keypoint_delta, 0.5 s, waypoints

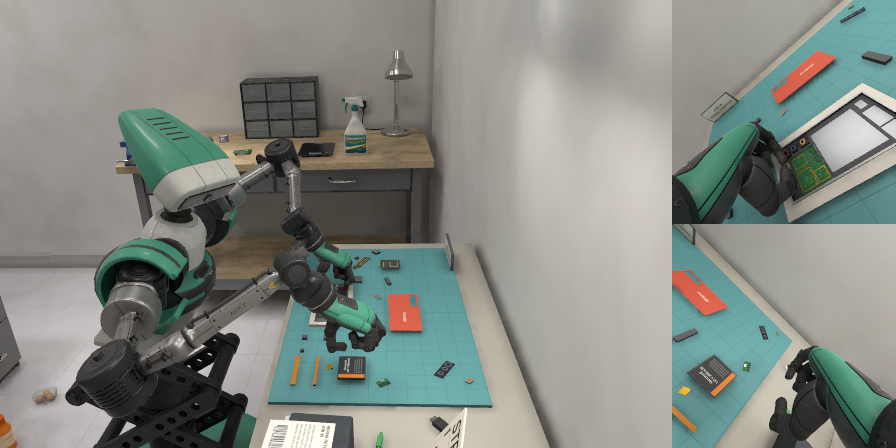R 10 614 808, 0 100 0, 99 0 12, 16, tips 17 25 106, 17 69 107, 6 43 74, -10 40 66, -22 39 60. L -26 740 1245, -1 100 -1, -100 -1 7, 0, tips 18 -35 107, 19 -54 108, 7 -44 63, -10 -42 56, -22 -41 51. Base. Camera 752, -2 40 92, 100 4 0

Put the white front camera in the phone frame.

R500500500505500500496500499t500500500i500500500m500500501r500500500l500500500 L500500500494500500506501499t500503500i499493500m500501500r500500499l500500500
